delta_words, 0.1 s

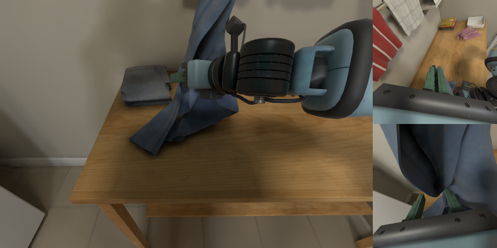R -1 221 376, -53 47 70, 85 29 45, 50. L 69 -3 414, 69 59 42, 19 41 -89, 5. Base. Head 0 45. Camera 405, 0 71 71, 100 0 0

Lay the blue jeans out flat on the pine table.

R left 3 down 1 away 8 tipnear 2 cw 2 tipleft 2 close 3 L up 1 tipaway 0 close 1 B500500500 E500500
